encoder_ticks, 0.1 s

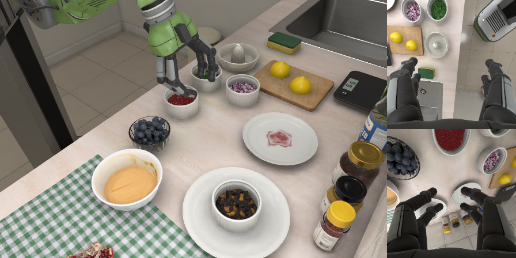R joints 40 -10 72 60 146 124 65, 496 -490 155, 38 -10 -92, 77 58 25, 46, tips 18 -35 147, 18 26 147, -18 26 147, -18 -26 147. L joints -26 48 49 15 136 138 113, 609 -97 250, 0 -15 -99, -73 68 -10, 126, tips 18 74 147, 18 -74 147, -18 -74 147, -18 74 147. Torso joints 800. Camera 449 -1010 530, 5 71 -70, 99 -10 -3
2501,1932,2863,2727,3713,3462,2793,46,18,-35,147,18,26,147,-18,26,147,-18,-26,147,1754,2596,2605,2215,3592,3618,3332,126,18,74,147,18,-74,147,-18,-74,147,-18,74,147,800

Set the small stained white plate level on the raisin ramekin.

2474,1924,2831,2752,3751,3360,2684,31,18,-23,147,18,23,147,-18,23,147,-18,-23,147,1754,2597,2604,2215,3592,3618,3332,126,18,74,147,18,-74,147,-18,-74,147,-18,74,147,800
